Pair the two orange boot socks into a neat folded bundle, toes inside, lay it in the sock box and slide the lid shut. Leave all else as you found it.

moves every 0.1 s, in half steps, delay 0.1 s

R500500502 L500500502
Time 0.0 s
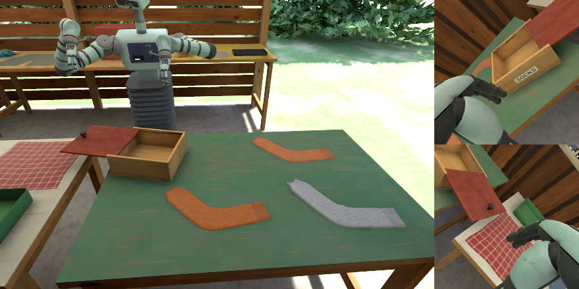C533 R321585557500600500516500401081t513490603i518589604m503590605e276598600 L432602558500600500484500599081t513510603i518411604m503410605e488577623

B502501500
B506505499
B511510497
B517515495
B523519494
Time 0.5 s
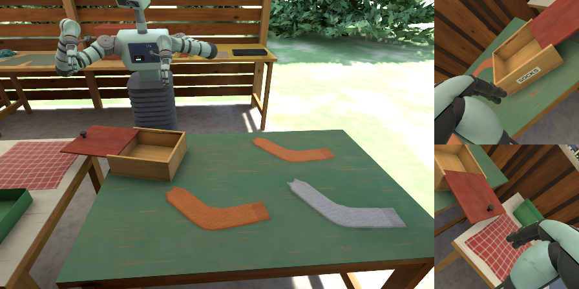C533 R323585554500600500516500401081t513490603i518589604m503590605e278598599 L434602555500600500484500599081t513510603i518411604m503410605e490577620

B528523493
B533527492
B538531491
B541535490
B544538489
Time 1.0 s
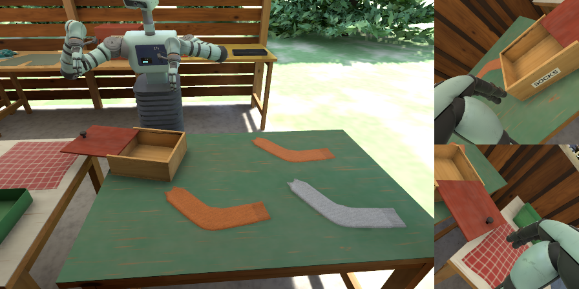C533 R337585540500600500513500401081t513490603i518589604m503590605e292598587 L447602538500600500487500599081t513510603i518411604m503410605e504577603

B548540488
B551541487
B552543487
B554545487
B554545486
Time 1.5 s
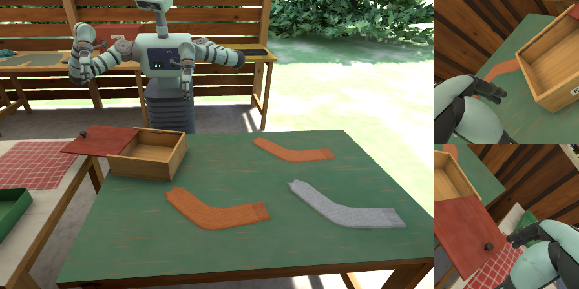C533 R357585518500600500508500400081t513490603i518589604m503590605e313598568 L467602511500600500492500600081t513510603i518411604m503410605e526577574

B554544486
B553544487
B552543487
B550542487
B547539488
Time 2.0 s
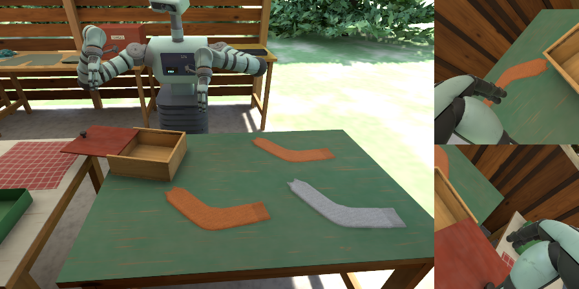C533 R377585494500600500503500400081t513490603i518589604m503590605e336598546 L487602481500600500497500600081t513510603i518411604m503410605e549577540

B544537489
B541534490
B537530491
B532526492
B527523493
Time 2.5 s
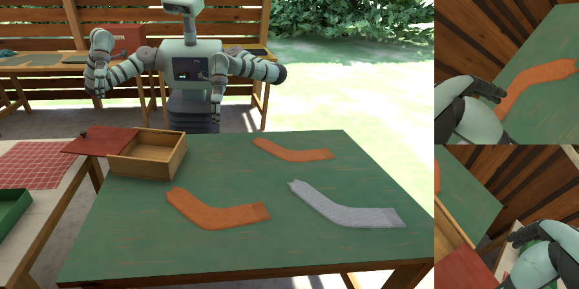C533 R391585476500600500499500400081t513490603i518589604m503590605e353598527 L500602458500600500501500600081t513510603i518411604m503410605e566577513

B521518495
B516513496
B510509497
B505505499
hold
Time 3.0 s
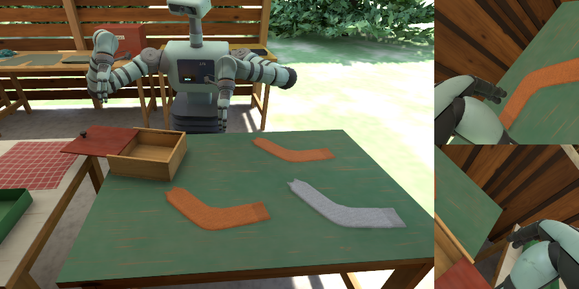C533 R397585466500600500497500400081t513490603i518589604m503590605e361598518 L506602447500600500503500600081t513510603i518411604m503410605e573577500

hold
hold
hold
hold
hold
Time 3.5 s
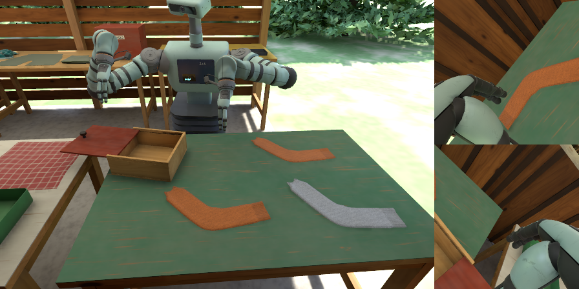C533 R397585466500600500497500400081t513490603i518589604m503590605e361598518 L506602447500600500503500600081t513510603i518411604m503410605e573577499

hold
hold
R500502500500498502500
R497504494499496506500
R493506485496492515500
R490510475494484525500
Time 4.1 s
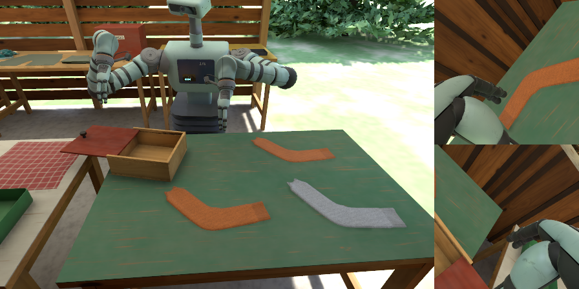C533 R397585465496600500499500400081t513490603i518589604m503590605e361598518 L506602447500600500503500600081t513510603i518411604m503410605e573577499

R488512466492478536500
R486514456490472546500
R487514447489468557500
R490512439489462567500e518510487
R494508430489456577500e520510486
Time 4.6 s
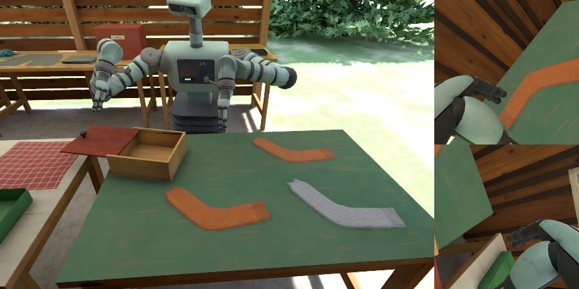C533 R392589452457589486526498403081t513490603i518589604m503590605e365601515 L506602447500600500503500600081t513510603i518411604m503410605e573577499

R503504422488450587500
R516498416488446597500
R536490415488442608500
R558482413487440616500
R581472417482440623500e537516481
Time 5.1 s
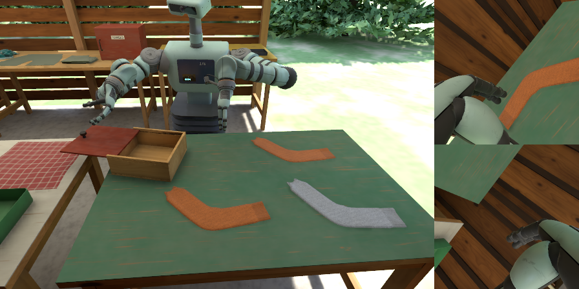C533 R393587430419533452557526422081t513490603i518589604m503590605e372604510 L506602447500600500503500600081t513510603i518411604m503410605e573577499

R603462424475442628500e539514481
R623452435470446633500e537504480
R637444446462450634500e537494478
R644440461455456631500e535486478
R644444476447460631500e532476476
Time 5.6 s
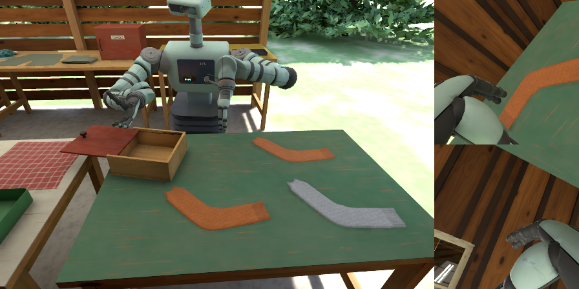C533 R429570408485434426523570433081t513490603i518589604m503590605e383605504 L506602447500600500503500600081t513510603i518411604m503410605e573577499

R642456490443464629500e528468475
R638476501440466628500e528464475
R630500511438466624500e529460477
R615526519437466620500
R595550524441466618500e527458481
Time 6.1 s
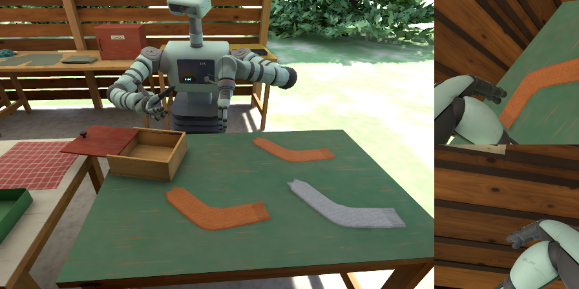C533 R466563407577444470486530406081t513490603i518589604m503590605e392597497 L506602447500600500503500600081t513510603i518411604m503410605e573577499

R569570527442464613500e525456482
R543582525445462607500e526456485
R518586523448460600500e528458485
R495584519455460595500
R474578517462460588500
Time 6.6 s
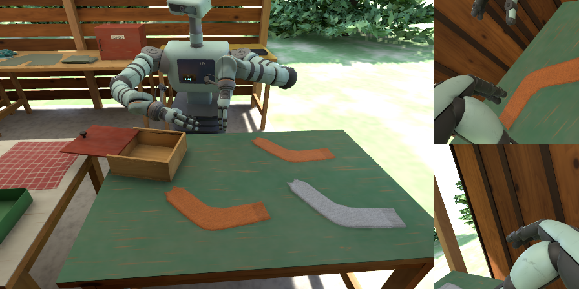C533 R484589415589545511525472407081t513490603i518589604m503590605e399586493 L506602447500600500503500600081t513510603i518411604m503410605e573577499

R458568513467460579500
R449558511473462569500
R445546509480466562500
R445534509485470553500
R449524509487474545500
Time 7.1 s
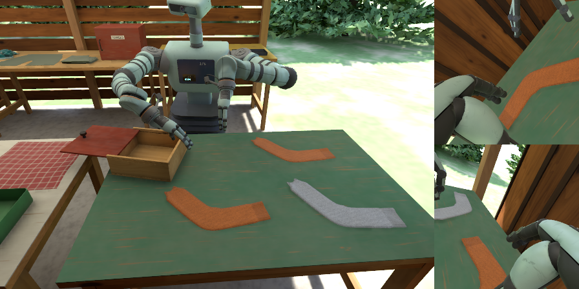C533 R469607417536592514571483432081t513490603i518589604m503590605e405578491 L506602447500600500503500600081t513510603i518411604m503410605e573577499

R457516507492480536500
R466510506494484527500
R476506504497490517500
R489502504499496508500
hold
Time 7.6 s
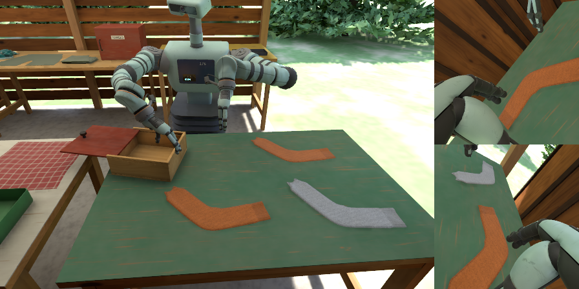C533 R459610418509599512583499444081t513490603i518589604m503590605e407574491 L506602447500600500503500600081t513510603i518411604m503410605e573577499

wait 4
R501498504
hold
R499500504
hold
hold
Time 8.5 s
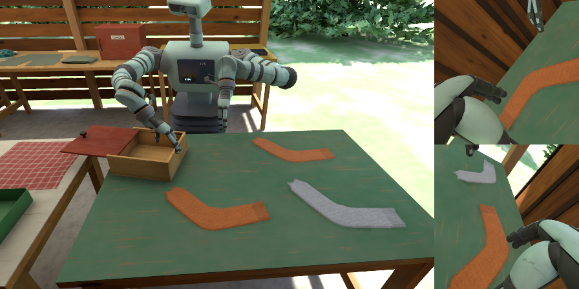C533 R459610419508599512583500445081t513490603i518589604m503590605e407574491 L506602447500600500503500600081t513510603i518411604m503410605e573577499

Rt500505501i500495501m500495500 L507502495500506498500t500495501i500505501m500505500
Rt500510501i500490501m500489500 L517506483499512496500t500490501i500510501m500511500
Rt500511501i500488501m500488500 L529512469499520494500t500489501i500512501m500512500
Rt500513500i500488500m500488500 L541516456499528492500t500488500i500512500m500512500
Rt500512500i500489500m500488500 L548518449499534492500t500489500i500511500m500512500
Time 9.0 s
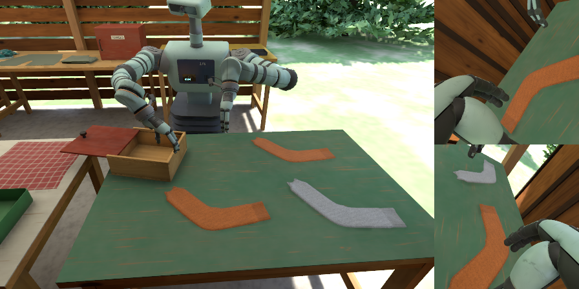C533 R459610419508599512583500445069t513498605i518579606m503580605e407574491 L510603443503600500512500599069t513502605i518421606m503420605e575580500

Rt500511500i500489500m500488500 L548518447497536492500t500489500i500511500m500512500
Rt500512500i500489500m500488500 L548518447494536491500t500487500i500511500m500512500
Rt500503500i500499500m500499500 L546518448494536491500t500496500i500501500m500501500
Rt500508499i500497499m500499499 L544520448494536491500t500492499i500504499m500502499
Rt500501500i500496500m500496500 L542518446494536491500t500499500i500504500m500503500
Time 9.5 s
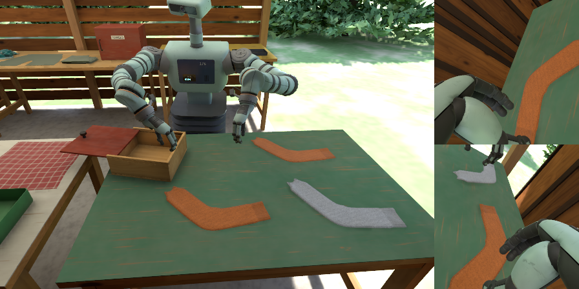C533 R459610419508599512583500445038t513514605i518564606m504564605e406574491 L523608427510599496544500590037t513486605i518436606m504436605e577586502

Rt500503500m500495500 L542518446492536491500t500497500i500504500m500505500
Rt500499500i500499500m500501500 L540518447492536491500t500497500i500503500m500502500
Rt500507499i500497499m500499499 L538516449492534491500t500499500i500501500m500501500
Rt500501500i500499500m500499500 L533514454491532493500t500497500i500503500m500501500
Rt500503500i500497500 L523508466493524495500t500501500i500499500
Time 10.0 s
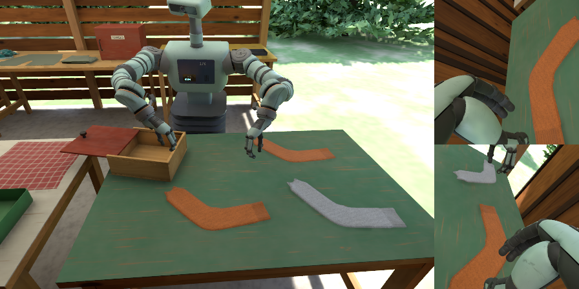C533 R459610419508599512583500445032t513517604i518561605m504563605e406574491 L535614412514598486571500570030t513482604i518440605m504438605e570589499

Rt500506499i500495499m500497500 L515506479495516495500t500501500i500499500
Rt500499500i500501500m500499500 L505502491t500501500
hold
hold
L500500502500500500500
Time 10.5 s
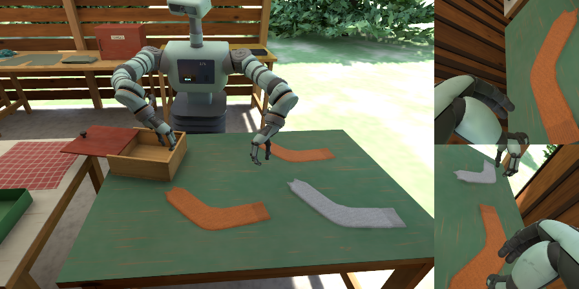C533 R459610419508599512583500445027t513520604i518559605m504560605e406574491 L539615406514597481580500560030t513482604i518439605m504439605e565588496

L500500502
hold
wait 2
L499498504
L499498506
hold
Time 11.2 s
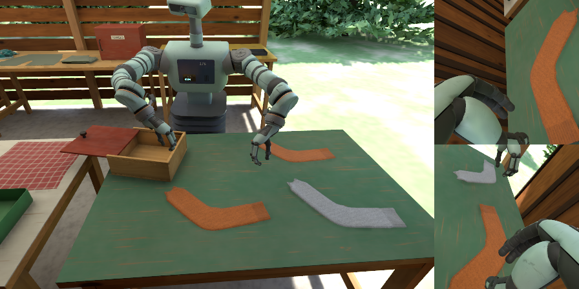C533 R459610419508599512583500445029t513518604i518560605m504560605e406574491 L539615406514597481580500560030t513482604i518439605m504439605e565588496

hold
hold
R500506502e504512497 L498506502
R500522502500498500500e501540494 L498522500e497530494
R500542502e494570489 L500542500e500554490
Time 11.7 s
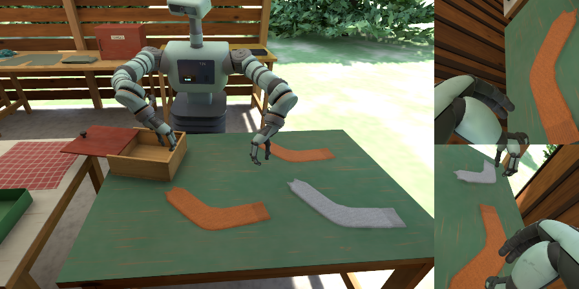C533 R459611419508599512583500445029t513518604i518560605m504560605e407575491 L539616406514597481580500560030t513482604i518439605m504439605e566588496

R500554498502500500500e490582488 L500554498502500500500e505564491
R498558498e487584486 L500556500e509566490
R498550502e485578486 L498548502e511564492
R499538504e485568486 L499538504e513556492
R499530506e485562486 L501530504e515550491
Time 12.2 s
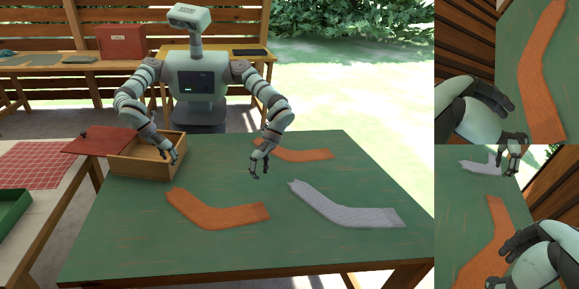C533 R459626418508599513584501445029t513518604i518560605m504560605e403596488 L539631406515597482580499560030t513482604i518439605m504439605e568605494

R499522504e485558484 L499520504498500500500e517544491
R501506504498500498500e492536489 L499504504e513526494
R501494504e497512496 L501494504
R499492506
hold
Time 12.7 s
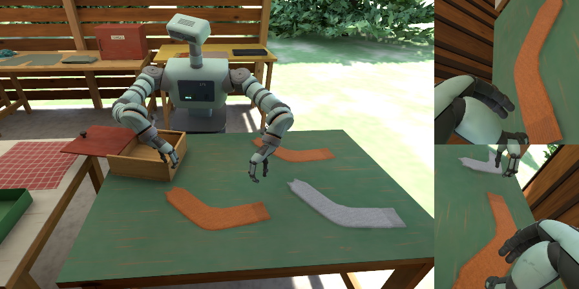C533 R459629418508599512583499445029t513518604i518560605m504560605e400608485 L539633406515597481580500560030t513482604i518439605m504439605e572614492

hold
R500512498 L500510498
R500518498 L499514496
R499532496500498500500 L503526491
R501546494 L504536485
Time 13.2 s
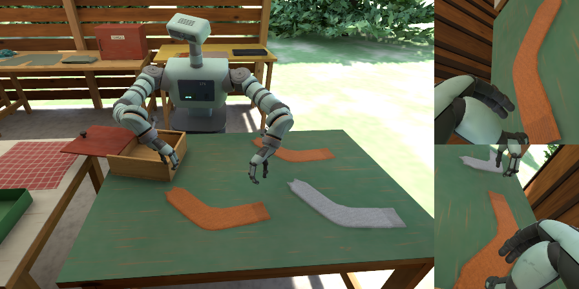C533 R459632418508599512584500445029t513518604i518560605m504560605e400608485 L539636405514597481580500560030t513482604i518439605m504439605e571615492

R503554491500498500500 L505544481
R500556490 L505546479498498500500
R501558492500498500500 L505546481
R501556492 L505544483
R501550494498498500500 L504542485
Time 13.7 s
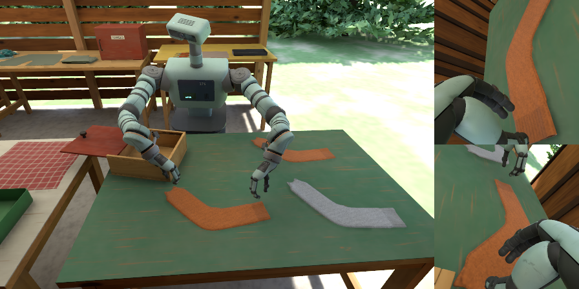C533 R459647415508599513585500447029t513518604i518560605m504560605e404614485 L540648399514597481579500561030t513482604i518439605m504439605e566618491

R499544496 L502538489
R500538498 L501534496
R500534500 L502532498
R500532502 L500532500
R498530502 L498528500
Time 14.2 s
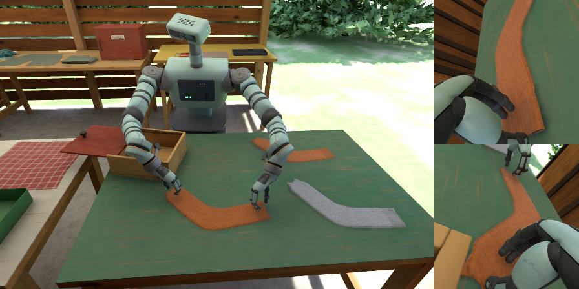C533 R459658414508599512585499448029t513518604i518560605m504560605e408619486 L541658397514597481579500561030t513482604i518439605m504439605e562621489

R498518502 L500518500
hold
Rm500501501
hold
hold
R502504500t500502500i500498500m500499501 L500504500t500497500i500502500m500502500
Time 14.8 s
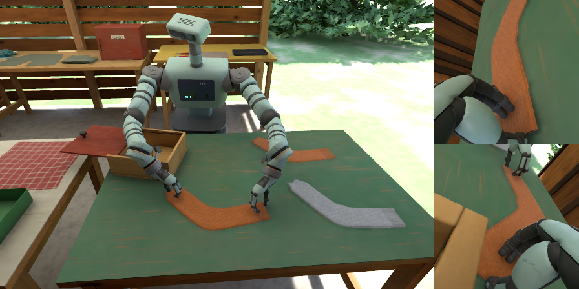C533 R459661414508599511585499448029t513518604i518560605m504560604e409620486 L541661397514597480579501561030t513482604i518440605m504439605e561622489

Rt500504500i500495500m500497501 L498504498t500495500i500504500m500505500
R504504499m500497501 L496504499t500495500i500504500
R504504499t500504500i500495500m500497501 L496504499t500495500i500504500m500505500
R504504499t500503500i500495500m500497501 L496504499t500496500i500504500m500505500
R504504499t500503500i500495500m500497501 L496502499t500496500m500505500
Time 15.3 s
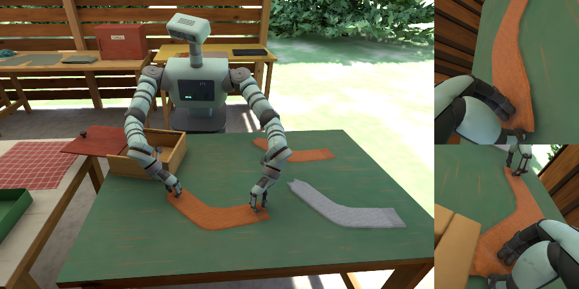C533 R460661413508599511585499448020t513523604i518555605m504555604e410619486 L540661396514597480579501561019t513477605i517445605m504445605e560622489

R504504499t500503500i500495500m500497501 L496502499t500496500i500503500m500505500
R504504499t500504500i500495500m500497501 L496504499t500496500i500503500m500505500
R504502499i500495500m500497501 L496502499t500495500i500503501m500505500
R504504499t500504500i500494500m500497501 L495502497t500495500i501503501m500505500
R504504499t500504500i500494500m500497501 Lt500495500i501503501m500505500
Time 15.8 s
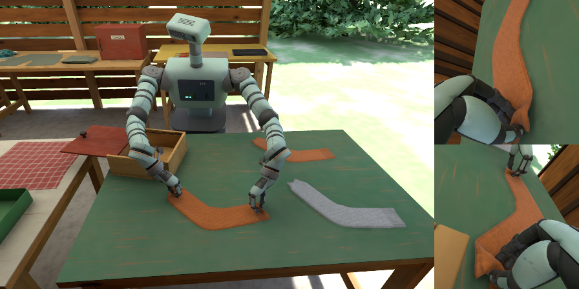C533 R462660412508599512585499448010t513527604i518548606m504549604e413618485 L539661395514597481579501561008t513472605i517450605m504452605e558621488

R504504499t500504500i500494499m499497501 L496504499t500495500i500504500m500505500
Rt500504500i500493498m499497501 Lt500495500i500505500m500505500
R498502502t500505500m500497501 L498502500t500494500i500505500m500506500
R494494503t500506500m500496501 L496494503i500505499
R493482505t500504500m500496501 L491484506502500500500t500497499i500507499
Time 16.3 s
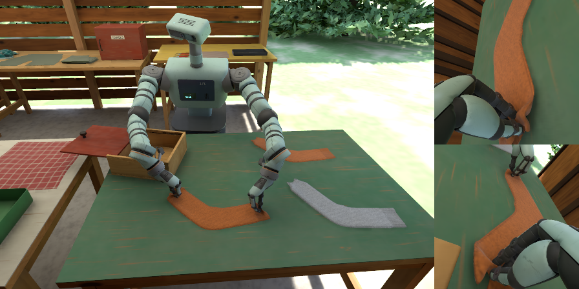C533 R463660412508599512585499448000t513530605i518542605m503543605e414617485 L538660394514597481579501561000t513469606i518455606m503458606e557620487

R489460508500500502500t500504499i500498500 L485462509502500502500t500489497i499505498m500504498
R486442511498502502500t501510497i499495498m500497498 L480440512t501484495i499508497m500505497
R482434511t501516495i498492497m501496497 L476430512502500502500t502477493i498510496m501507496
R480432512498502500500t502520493i498490496m501495497 L472432513502502502500i499510496
R480432512 L472432513503502504500
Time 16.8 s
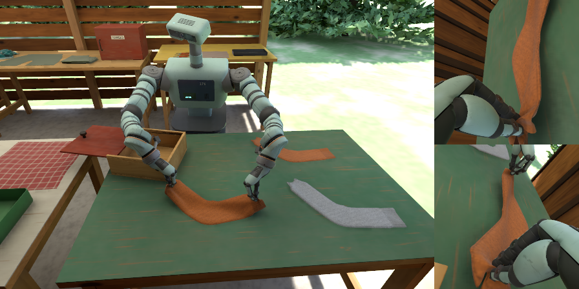C533 R459647413507599511585500447000t512530606i517541605m504541606e407615485 L533647396513598483579500561000t512469606i517457606m503460607e559617487

R478432512498500500500 L472432513505502503500i500511496
R474434515498502502500 L468434516t502477492i499512495
R470438517498502502500m500495497 L462438517502500502500
R465440518498502500500 L456440518505502503500t502477492
R459442519498502500500e457472507 L451442521505502505500
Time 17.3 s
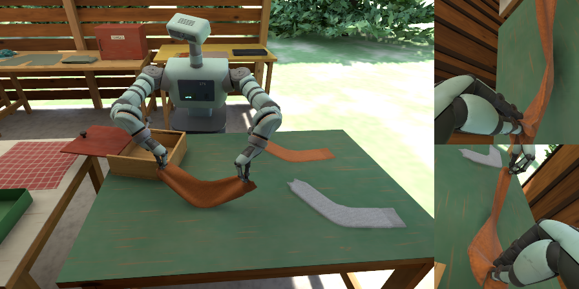C533 R453630416505600508584500445000t512531605i516541605m504541606e398609485 L525630399511598485580500560000t513468606i521459605m504459607e558610485

R451446522496502503500 L447446523505502505500i495509496
R446450527496502503500 L443448524505502503500
R440452528496502503500 L436450527507502503500
R438454529496504503500 L432454530507502505500i497511496m500508496
R436454529496504503500 L430456528507502505500
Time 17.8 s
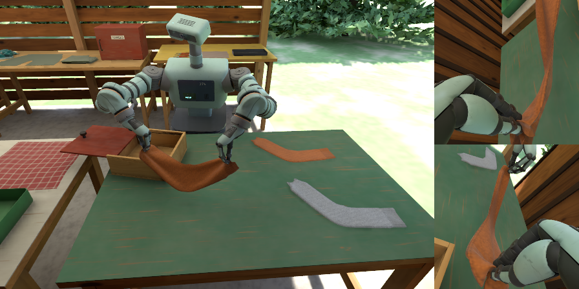C533 R437614423503600504582499443000t512531605i516541605m504541605e384602489 L507614406507599490581500558000t512467606i520458606m504459607e552602482

R436456531497502505500 L432456528507504505500
R438456531498502502500 L434456527505504505500i495509496
R444460528498504502500 L440460526505502505500
R459470519 L455470520
R476482512498500502500 L472482513502502502500
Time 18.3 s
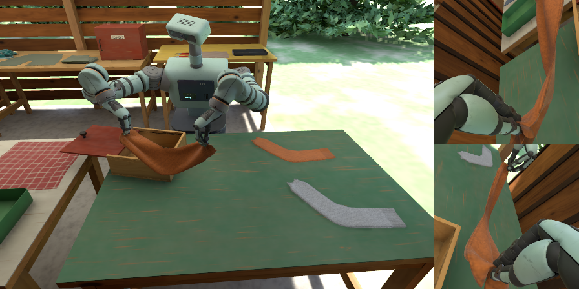C533 R420603430501600501580500440000t512531605i516541605m504541605e371597496 L489602413503600496583500556000t510467606i518459605m504459607e543595480

R489492506 L489492508t504478493
L499498504500500502500
L502500502
hold
hold
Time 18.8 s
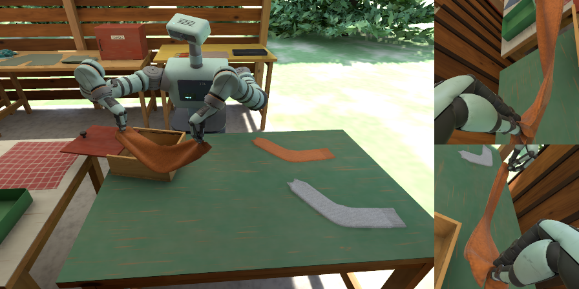C533 R418601431500600500580500440000t512531605i516541605m504541605e369595498 L487601414502600497583500556000t510467606i517458605m504458607e541593479

hold
hold
hold
B499502500
R501500504 B497506500
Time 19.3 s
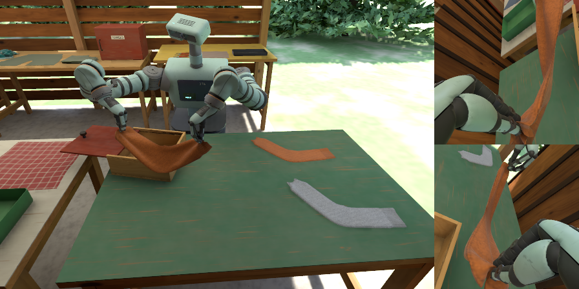C533 R418601431500600500580500440000t512531605i516541605m504541605e369595498 L487601414502600497583500556000t510467606i517458605m504458607e541593479

B495513500
B492521500
B489528499
B487534499
B485540500
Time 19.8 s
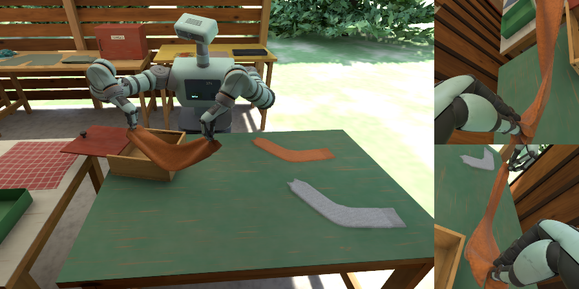C533 R426601434500600500580500440000t512531605i516541605m504541605e378595501 L495601417502600497583500556000t510467606i517458605m504458607e550593483

B482545500
B480550499
B478554499
B477558499
B476561499
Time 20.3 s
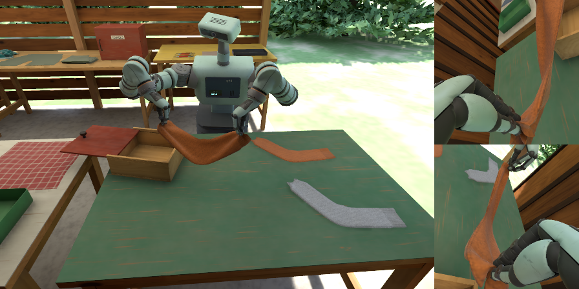C533 R452601444500600500580500440000t512531605i516541605m504541605e404595511 L521601427502600497583500556000t510467606i517458605m504458607e576593492

B475563499
B475564500
B474565499
B474565499
B475565499
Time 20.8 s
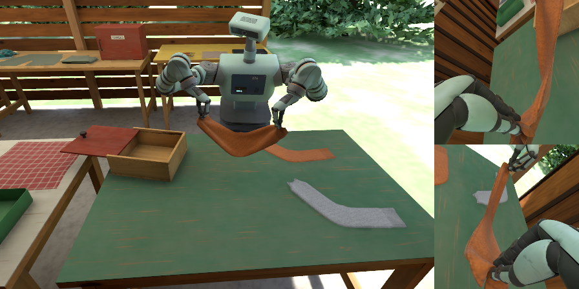C533 R491601458500600500580500440000t512531605i516541605m504541605e439595524 L560601441502600497583500555000t510467606i517458605m504458607e611593504

B476563499
B476560499
B477556500
B479552500
B481548499
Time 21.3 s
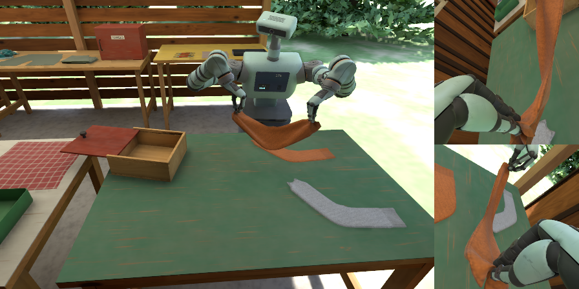C533 R525601470500600500580500440000t512531605i516541605m504541605e473595536 L593601453502600497583501555000t510467606i517458605m504458607e645594516

B484543499
B486537500
B488531500
B490525499
B493518499
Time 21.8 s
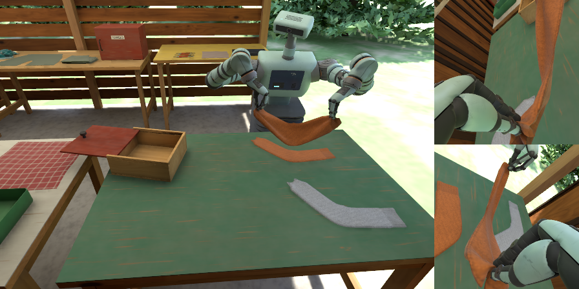C533 R546601478500600500580500439000t512531605i516541605m504541605e496595544 L614601460502600497584501555000t510467606i517458605m504458607e668594524

B496510500
B498504500
hold
hold
hold
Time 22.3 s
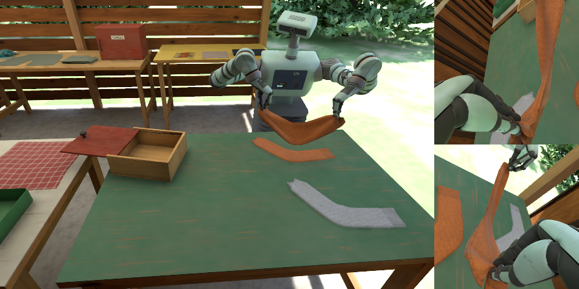C533 R549601479500600500580500439000t512531605i516541605m504541605e501595546 L618601461502600497584500555000t510467606i517458605m504458607e673594526

hold
hold
hold
hold
hold
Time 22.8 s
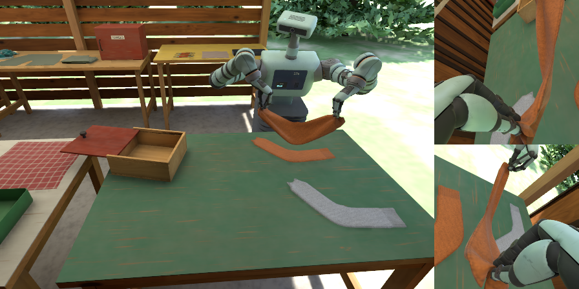C533 R549601479500600500580500439000t512531605i516541605m504541605e501595546 L618601461502600497584500555000t510467606i517458605m504458607e673593526

hold
R503512504 L503512504
R503528508 L505528505
R506550511500498500500 L509552505502500502500
R507572515 L511572506
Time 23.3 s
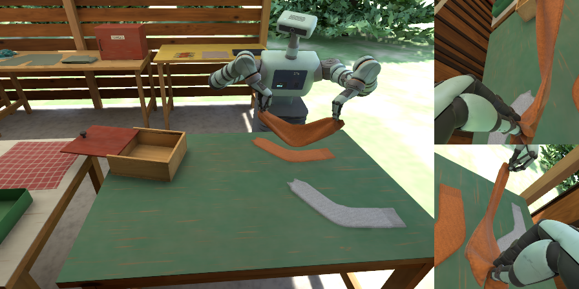C533 R550605480500600500580500439000t512531605i516541605m504541605e500597547 L618605462502600497584500555000t510467606i517458605m504458607e674596526

R509586519500498500500 L512584508502500502500
R510588521500498500500 L512588510502498502500
R510582523500498500500 L513584514502498502500
R510574525500498500500 L514576520502500502500
R509564531 L513564526
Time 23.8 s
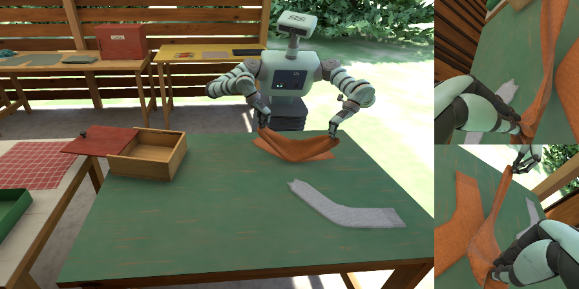C533 R552628485500600500581500441000t512531605i516541605m504541605e496611553 L622628464500600499583500556000t510467606i517458605m504458607e681612529

R510556535 L512556533502500500500
R511548539 L513548538
R511544541e490532526 L515544538
R511540541 L515540538
R509536541 L515536540
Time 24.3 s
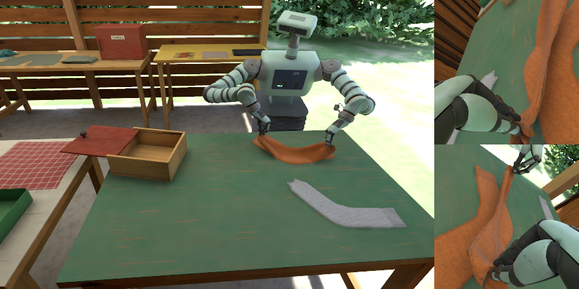C533 R555642495500600500581500441000t512531605i516541605m504541605e492620560 L625642473500600500583500556000t510467606i517458605m504458607e690623535

R509534539 L515534538
R506532537 L514532534
R506532534 L513532530
R503530528 L513530526
R501530520 L511530518
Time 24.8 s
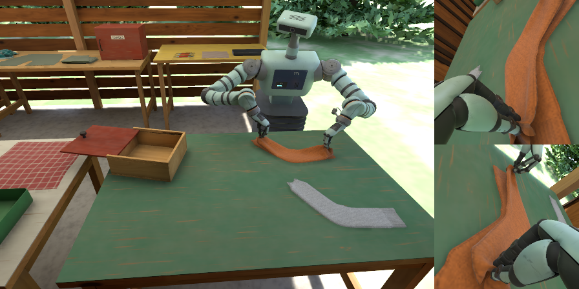C533 R557652504500600500581500441000t512531605i516541605m504541605e489625567 L629652482500600500583500556000t510467606i517458605m504458607e698631542

R501530516 L510530512
R498530512 L508530509
R497526509 L505526507e500522512
R499516506t502512496i501496498m500501499 L505516505t503486496i500505498m499502497
R499506504t501499498i502508501m500511500 L505506503t502502499i501491501m499489500
